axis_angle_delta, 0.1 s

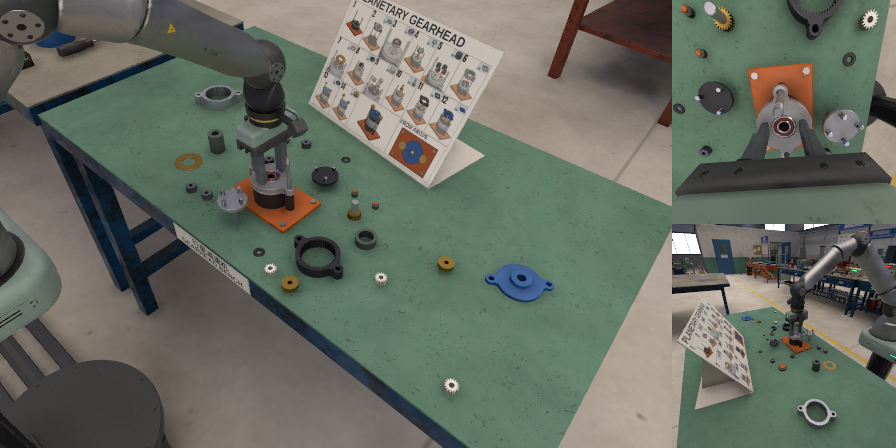R 518 -230 897, 0 0 -100, -100 1 0, 42. Base. Camera 13 -798 1509, 55 44 -71, 64 -77 3

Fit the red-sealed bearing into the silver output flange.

position: -0.4 0.1 1.0; rotation: 0.11 0.01 0.99 0.2; gripper: 4.8
base: 0.0 0.0 0.0
